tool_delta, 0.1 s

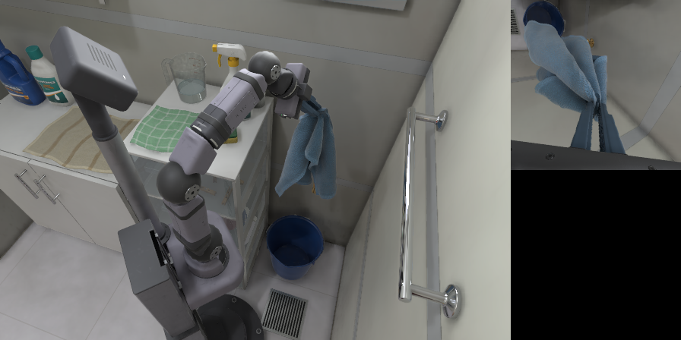R 167 603 719, 55 75 38, 25 -58 77, 11. Camera 1950, 0 77 64, 100 1 0

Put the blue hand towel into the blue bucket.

R507487516499500500496
